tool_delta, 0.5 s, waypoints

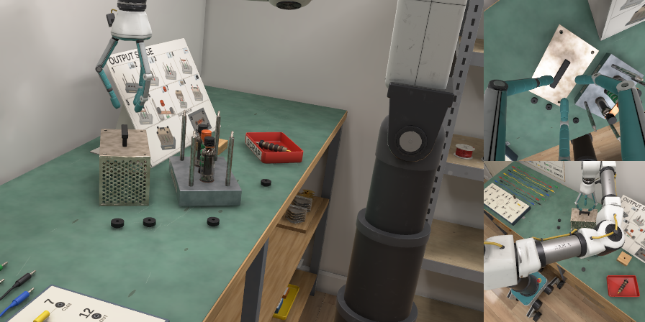R -213 354 1216, 1 100 0, 97 -1 22, 42, tips 0 -28 199, 23 14 199, -23 14 199. Base. Camera 560, 3 36 93, 100 -9 0

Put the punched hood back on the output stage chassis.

R499494559501500507499t500501500i499499500m502499500 B500500500
